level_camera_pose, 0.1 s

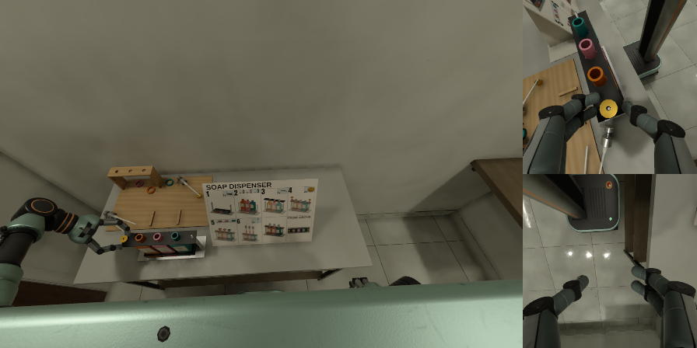R 299 727 21, 0 100 0, -5 0 100, 59, tips 0 -39 145, 12 38 146, -12 38 146. L -488 716 210, 57 82 -5, -33 18 -93, 32, tips 0 26 146, 12 -22 146, -12 -25 147. Base. Camera 1685, 0 83 56, 100 0 0
R575682255500600500495500600059t500500500i500500500m500500500 L378679303557582495467518407032t500500500i500500500m500500500 B500500500

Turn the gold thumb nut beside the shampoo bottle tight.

R575682255500600500495500600060i500501500m500501500 L378678303557582495467518407037t500502500i500495501m500498500
